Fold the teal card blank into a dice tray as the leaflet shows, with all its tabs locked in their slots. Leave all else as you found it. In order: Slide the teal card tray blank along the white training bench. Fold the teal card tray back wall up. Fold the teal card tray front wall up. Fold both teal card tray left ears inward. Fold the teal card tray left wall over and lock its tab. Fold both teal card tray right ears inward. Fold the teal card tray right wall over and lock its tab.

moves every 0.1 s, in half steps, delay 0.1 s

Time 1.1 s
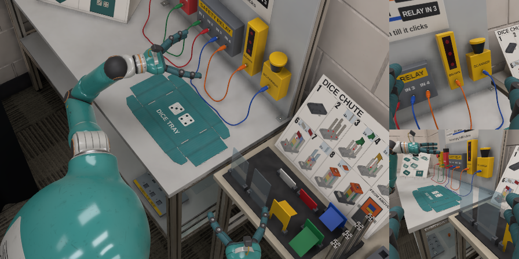C554 R541835416492506600600499508126t500425646i512574647m488574647e526898329 L508815543595507532529525408126t500575645i512426647m488426647e414872541

hold
R500496500e499490490 L500496500
R500484500e497470470 L499484499e500486500
R499470499e497450460 L499468499e499470501
R499458499501500499500e498438462 L499456499501500499500e499458501
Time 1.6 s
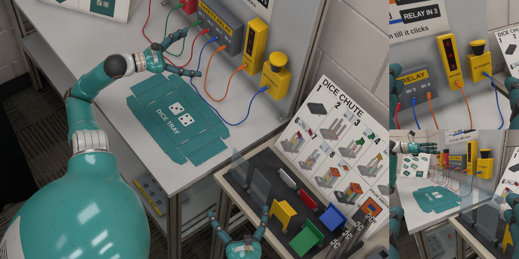C554 R541832416492506600600499508126t500425646i512574647m488574647e526892323 L508811543595507532529525408126t500575645i512426647m488426647e414868541

R500448500e503430465 L497448500e498450504
R500448500e503434473 L497448500e498450504
R499456499500500500500e497442481 L500456500e499456501
R500460500e492448485 L500460500e499460499
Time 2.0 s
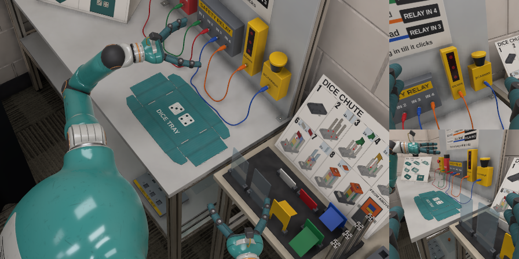C554 R540821416492506600600499508126t500425646i512574647m488574647e527877317 L507800543595506532529526408126t500575645i512426647m488426647e414857542

R500456500e492444485 L499456501499500499500e496456498
R499456499e491446487 L499456501e495456497
R499458499500500497500e489446488 L499456499e495456497
R500460500e488446487 L499458499e495456497
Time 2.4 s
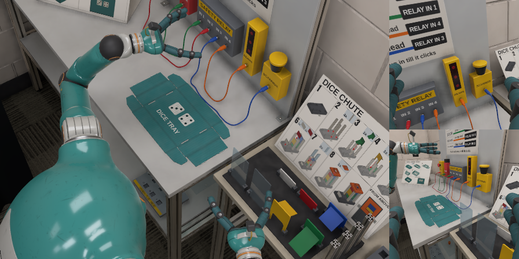C554 R540811416492506600600498508126t500425646i512574647m488574647e525865314 L507790543595506532529525408126t500575645i512426647m488426647e413847542

R500460500e487446488 L500460500e493456495
R500462500e484444488 L501462501e490456495
R503470500500500503500e478448487 L501470501e488460492
R504486502e474460489 L504486502500500503500e485472489
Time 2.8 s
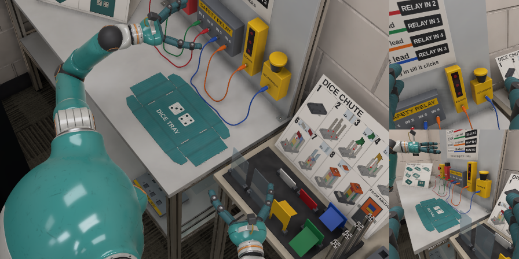C554 R540802416492506600600498508126t500425646i512574647m488574647e521853312 L507782543595506532529525408126t500575645i512426647m488426647e411838540

R503500500498502504500 L505500503e491486492
R503504500 L504506502500500503500
hold
hold
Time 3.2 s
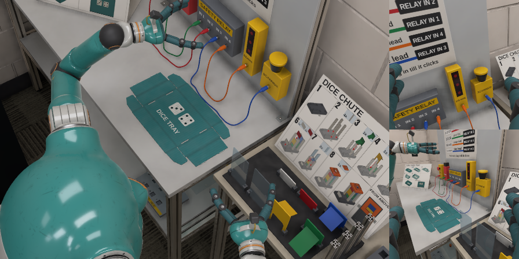C554 R541803416493506600600500507126t500425646i512574647m488574647e519851310 L508783543595508532529525408126t500575645i512426647m488426647e409836539

hold
R500522500486496496500t500504500i500496500m500496500 L499492499t500496500i500504500m500504500
R501546501472492493500t500512500i500488500m500488500 L499490499t500488500i500512500m500512500
R503554503466492492500 L500488500t500488500i500512500m500512500
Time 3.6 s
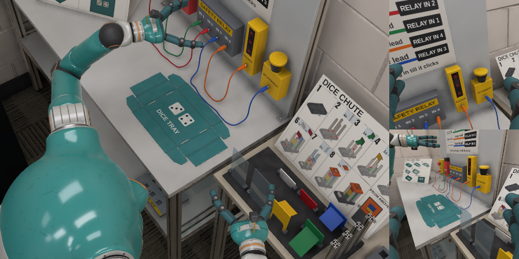C554 R541808416490517598599498510122t500430646i512569647m488569647e521848309 L508782543595507531529525408122t500570646i512431647m488431647e410835540

R503554503466492492500t500510499i500490499m500490499 L499488501t500490500i500511500m500511500
R503552503468492494500t500507499i500490499m500490499 L499488501t500493500i500511500m500511500
R503552503468492494500t500506500i500489500m500489500 L500490500t500494500i500511500m500511500
R503552503466492492500t500506500i500488500m500488500 L500490500t500495500i500511500m500511500
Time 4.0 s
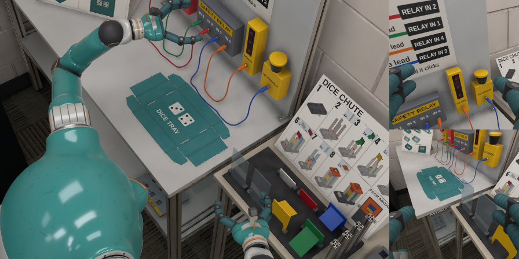C554 R542821417486541590598496517096t500441645i512555646m488555646e526840308 L508780543595507531529525408096t500559646i512446647m488446647e410833541

R503552503465492494500t500506500i500487500m500487500 L500490500t500494500i500511500m500511500
R504552504465492494500t500507500i500488500m500488500 L499490499t500493500i500511500m500511500
R504554504466492492500t500508500i500488500m500488500 L499490499t500492500i500511500m500511500
R503554503466494492500t500509500i500495500m500495500 L500490500t500491500i500505500m500505500
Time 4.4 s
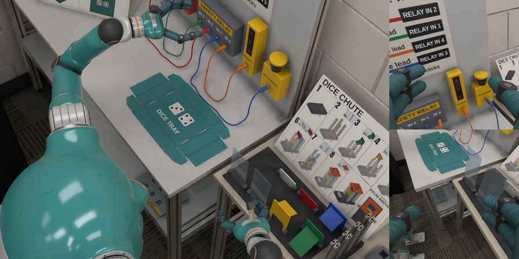C554 R542833418484563576597496524074t500449646i512540647m488540647e532833311 L508778543595507531529525408076t500551646i512458647m488458647e411831542

R503550503469494493500t500509500i500495500m500495500 L500490500t500491500i500505500m500505500
R501530501480496496500t500509500 Lt500491500i500504500m500504500
Rt500504500i500499500m500499500 Lt500491500
Rt500505499i500493499m500493499 Lt500498499i500505499m500505499
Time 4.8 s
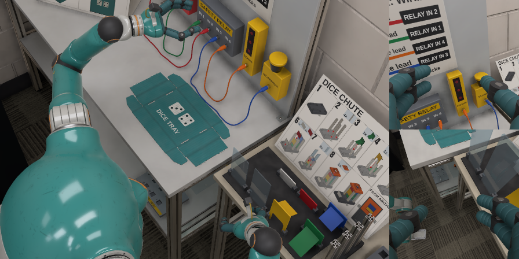C554 R543841418484575565596497527060t500459646i512536647m488536647e535831315 L508776543595507531529525408060t500540646i512463647m488463647e411830542

Rt500503500i500499500m500499500 Lt500490498i500510498m500510498
Rt500506500i500496500m500496500 Lt500497500i500502500m500502500
Rt500502500i500502500m500502500 L501500499t500499500i500497500m500497500
Rt500501500i500502500m500502500 L503502495497502500500i500495501m500495501
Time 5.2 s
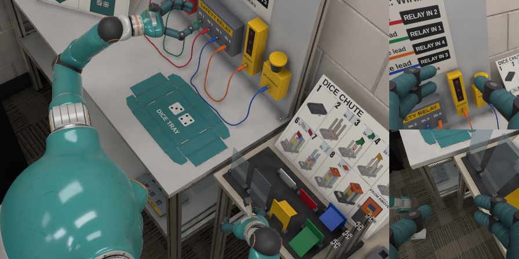C554 R543841418484575565596497527053t500464645i512533646m488533646e535830315 L508776543595507531529525408051t500535645i512468646m488468646e411830542

L508504488493508498500
L515506481487512498500
L520508474483514499500
L523510469480518499500
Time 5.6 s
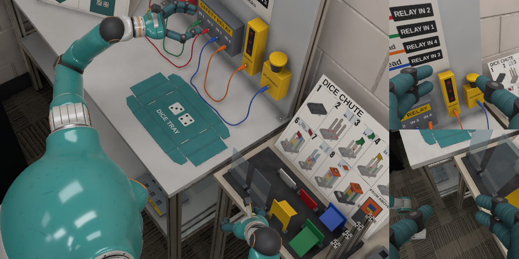C554 R543841418484575565596497527055t500463645i512535646m488535646e535830315 L511778538597509523522517404055t500537645i512465647m488465647e413831542

L526510460477522499500
L527510452473526500500
L527510446467528500500e514502501
L527508441462532499500e514502501
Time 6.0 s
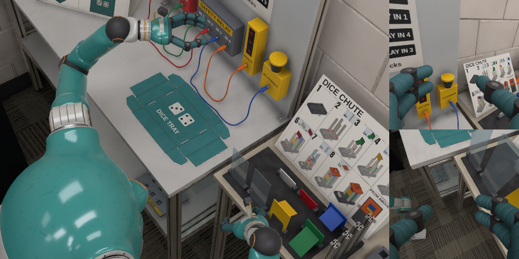C554 R543841418484575565596497527055t500463645i512535646m488535646e535830315 L517780528599511503503496400055t500537645i512465647m488465647e416832543

L526506433457534500500e523504501
L522502429454536503500e528506502
L520494426450538504500e530504500
R500500500 L517490423444540507500e530504500
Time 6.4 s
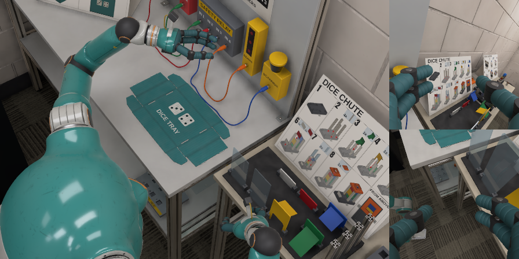C554 R543840418484575565596497527055t500463645i512535646m488535646e535830315 L523780512596507473477461411055t500537645i512465647m488465647e422832543

L513484424440542508500e533504500
L508478428437542511500e535506501
L505470431434544516500e537504499
L504462435431546519500e540502499
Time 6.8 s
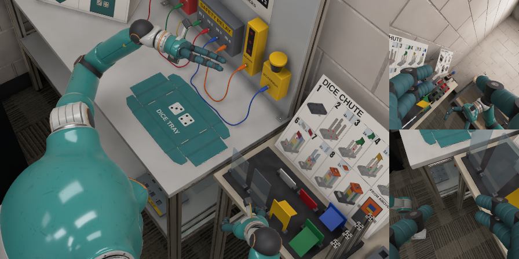C554 R543841418484575565596497527055t500463645i512535646m488535646e535831315 L525775495582494443460423450055t500537645i512465647m488465647e430833543

L503456444426544523500e541502498
L505454455426544528500e543502497
L509450465426546531500e543498497
L516450475423546537500e543498494
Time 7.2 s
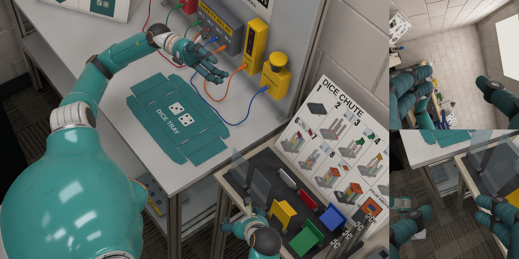C554 R543841418484575565596497527055t500463645i512535646m488535646e536830315 L526764484563470428471405514055t500537645i512465647m488465647e439832543

L525452486423544542500e543496494
L533454492424544547500e546492494
L547464498425544551500e546492494
L558472502426544555500e544490493
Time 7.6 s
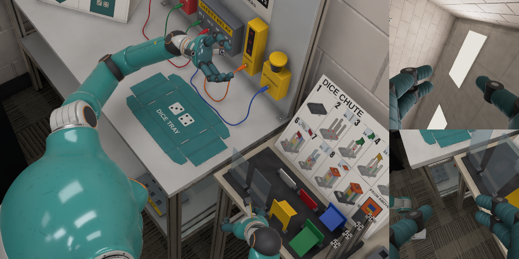C554 R543841418484575565596497527055t500463645i512535646m488535646e535831315 L534754483553448433517429569055t500537645i512465647m488465647e449831542

L568484504427542560500e543488491
L581496503428540564500e543486491
L588510499431538567500e543482491
L591522494434536570500
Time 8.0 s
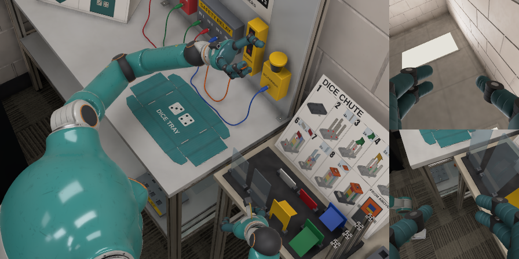C554 R543841418484575565596497527055t500463645i512535646m488535646e535830315 L552753483561441447561492579055t500537645i512465647m488465647e459827540

L594536488436534573500
L594546483438532574500
L590556478439530579500
L585564472439528582500e537464491
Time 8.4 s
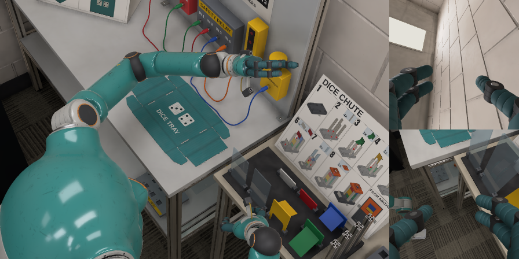C554 R543841418484575565596497527055t500463645i512535646m488535646e535830315 L573764479578457455562562548055t500537645i512465647m488465647e468822537

L575570470440522583500e538464488
L564576464443518586500e535462488
L549576462447514585500e532458488
L535580458450510582500e530456489
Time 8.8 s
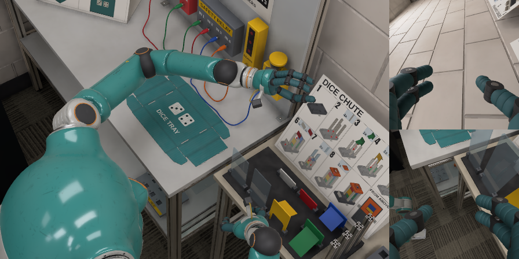C554 R543841418484575565596497527055t500463645i512535646m488535646e535830315 L587782471589491455512599504055t500537645i512465647m488465647e476814534

L521580460454506581500e528456489
L509578462460502579500e523458487
L498570462465500575500e522458486
L486568464466498573500e521460487
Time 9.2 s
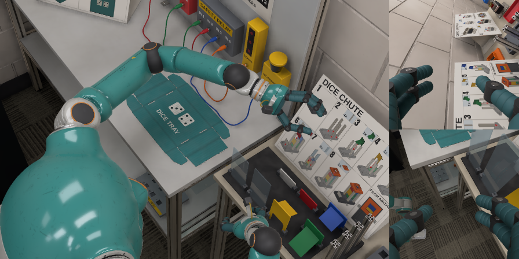C554 R543840418484575565596497527055t500463645i512535646m488535646e535830315 L589800462582528450455585473055t500537645i512465647m488465647e482805531

L479562468471494569500e519462488
L472550472477492564500e516464488
L469544474481492560500e515466487
L467538478483492556500e512468487
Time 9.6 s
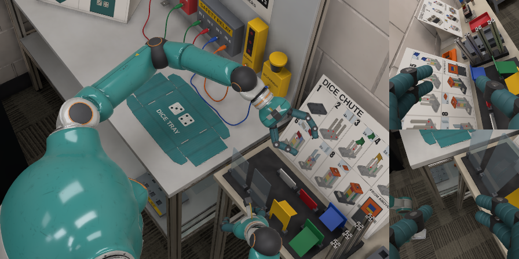C554 R543841418484575565596497527055t500463645i512535646m488535646e536831315 L582813455564555446423547456055t500537645i512465647m488465647e485797529

L466532482486492550500e511470488
L467524484489492548500e509474489
L467520487492492542500e509478489
L470514487494492535500e506478492
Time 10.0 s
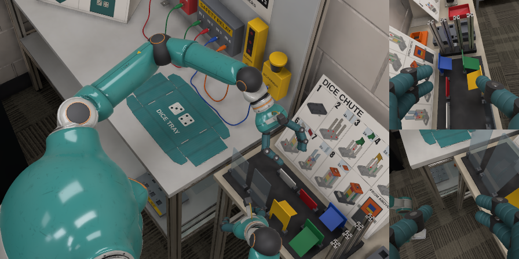C554 R543841418484575565596497527055t500463645i512535646m488535646e535831315 L574819451545570444416513448055t500537645i512465647m488465647e487792527

L472510490494492529500e505480493
L476510494494494527500e505486493
L483504496497496521500e503488495
L488502495498496515500e503492495
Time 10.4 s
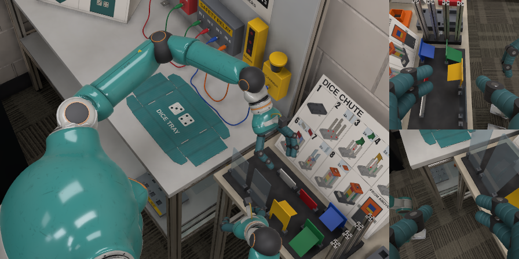C554 R543841418484575565596497527055t500463645i512535646m488535646e535830315 L568821450533576444417494444055t500537645i512465647m488465647e488788525

L492504497498498510500e503498497
L494498500e500496500
hold
L500496500500500500500
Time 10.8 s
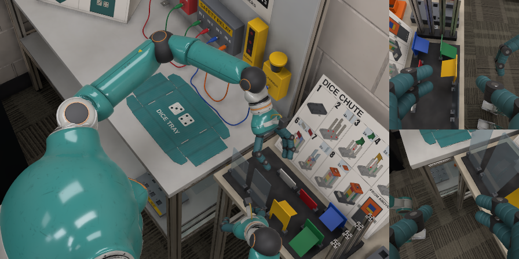C554 R543841418484574565596497527055t500463645i512535646m488535646e536831315 L567821449531577443418490443055t500537645i512465647m488465647e488788525

hold
hold
hold
B499503501
B498507503
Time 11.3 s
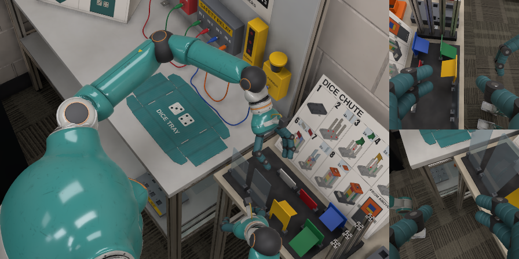C554 R543841418484574565596497527055t500463645i512535646m488535646e535831315 L567821449530577443418490443055t500537645i512465647m488465647e488787525

B496511506
B495515507
L499500501 B494518509
B493521510
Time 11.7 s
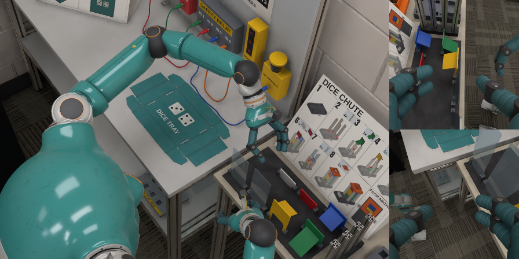C554 R538841426482574564595497530055t500463645i512535646m488535646e533831323 L562821457532577444420490441055t500537645i512465647m488465647e481787532

B491524512
B490527513
B490530514
B489532515
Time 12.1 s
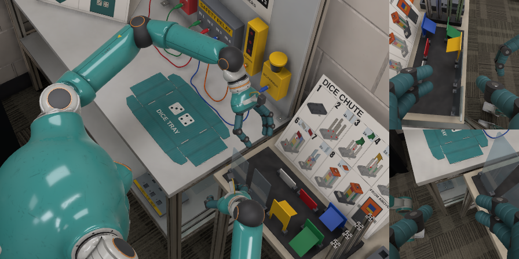C554 R529841439480574564594497533055t500463645i512535646m488535646e529831336 L552821472534577445422490438055t500537645i512465647m488465647e469788543

B488534516
B488535517
B488536517
B487537518
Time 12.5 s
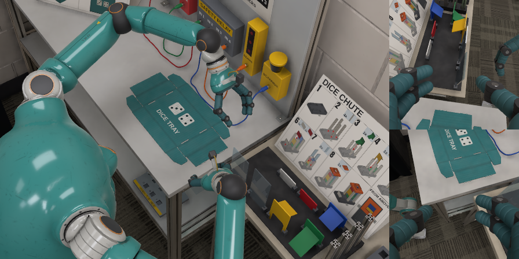C554 R517841457477574563592497538055t500463645i512535646m488535646e522831354 L538821491537577447425490434055t500537645i512465647m488465647e451788557

B486538518
B486538518
B487537518
R500500500 B488536518
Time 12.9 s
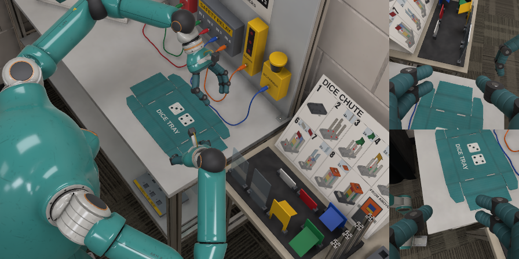C554 R503841475473575561590497543055t500463645i512535646m488535646e513831372 L521821510540576449429490430055t500537645i512465647m488465647e431788571

B488536517
B488534516
B488532516
B489530515
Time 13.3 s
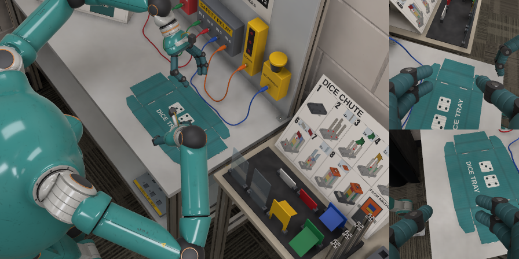C554 R489841491470575560588497548055t500463645i512535646m488535646e505831389 L506821527542576451433490427055t500537645i512465647m488465647e413788583

B491528513
B492525512
B492522511
B493518509
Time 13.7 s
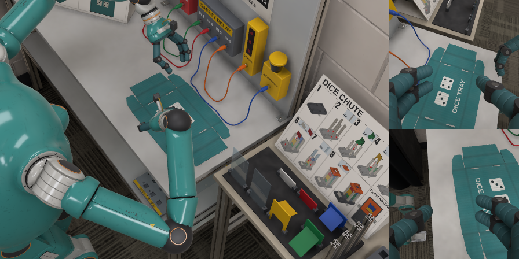C554 R478841502468575558586497551055t500463645i512535646m488535646e498831401 L494821539544576453436490424055t500537645i512465647m488465647e398788592

B495515507
B496512505
B498508504
B499504502
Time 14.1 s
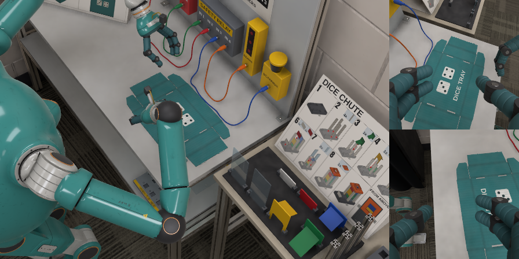C554 R473841507467575558585497553055t500463645i512535646m488535646e495831406 L488821544545576454437490423055t500537645i512465647m488465647e392788595

hold
hold
hold
hold
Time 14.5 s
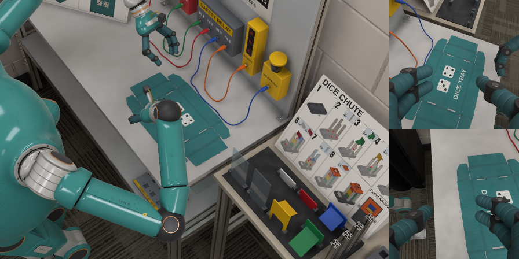C554 R473841507467574558585497553055t500463645i512535646m488535646e494831406 L488821544545577454437490423055t500537645i512465647m488465647e391788595

hold
R516516512 L518540514
R535534525 L537580526
R542542529 L543600534
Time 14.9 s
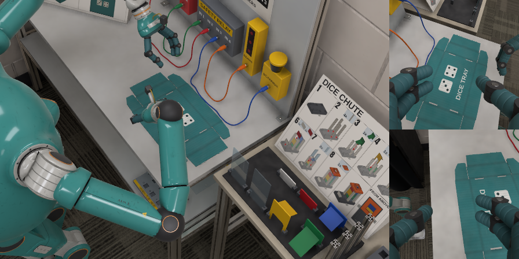C554 R476844510467574558585497553055t500463645i512535646m488535646e494832408 L492830547544577453437490423055t500537645i512465647m488465647e394793595

R542538529500500500500 L543594534
R539538529 L541594531501498499500e528548483
R537536526 L538588528e527542482
R525522516 L524554518
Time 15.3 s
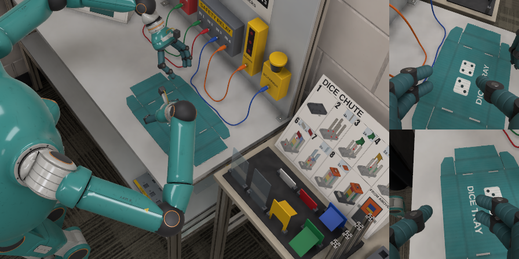C554 R485853517466574558585498553055t500463645i512535646m488535646e494836413 L500850553545576454437490423055t500537645i512465647m488465647e400804591

L507518507
R500498500
hold
R497508503
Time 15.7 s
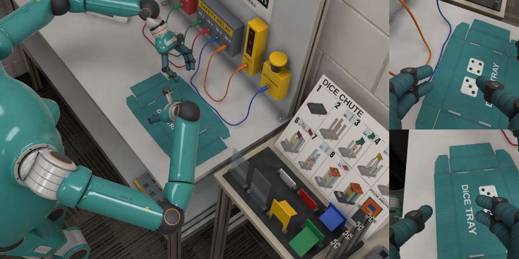C554 R486853517467574558585497553055t500463645i512535646m488535646e494836414 L501852554545576454437490423055t500537645i512465647m488465647e400805591

R492540518t500504500i500497500m500497500
R484572533500502500500t500502500i500498500m500498500
R481584536t500505500i500496500m500496500
R484578527500502500500t500501500i500500501m500500501
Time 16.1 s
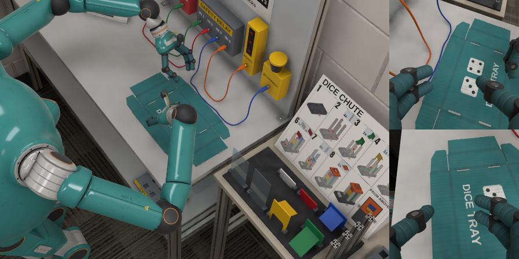C554 R483866523467574558585497552050t500466645i512533646m488533646e491843418 L501852554545576454437490423055t500537645i512465647m488465647e400805591

R492558515
R497534505t500499500i500501500m500501500
R500520500
R499514499
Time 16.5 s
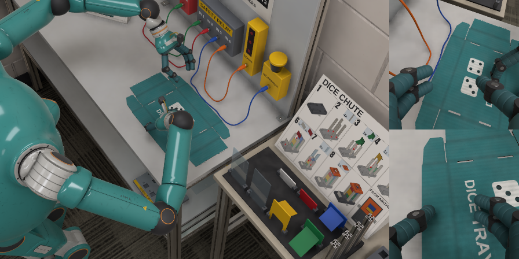C554 R482875525467574559586497552050t500467645i512533647m488533647e489847419 L501852554545576454437490423055t500537645i512465647m488465647e400805591

hold
R500510497
hold
Rm500500501
R497508500m500500501 L499502501
R482508516 L490506509
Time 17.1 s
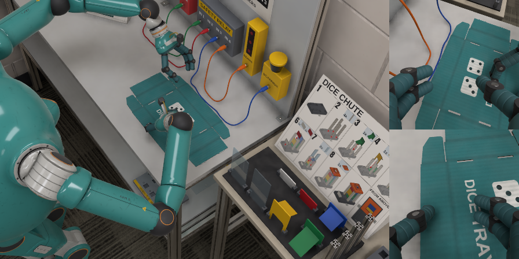C554 R482875525468574559586496551050t500466645i512533647m488533646e488847418 L501852554545576454437490423055t500537645i512465647m488465647e400805591

R464508535 L480510520501500501500
R455508543m500500502 L476512527
R452508543 L473514527500502500500
R454510541 L473514524
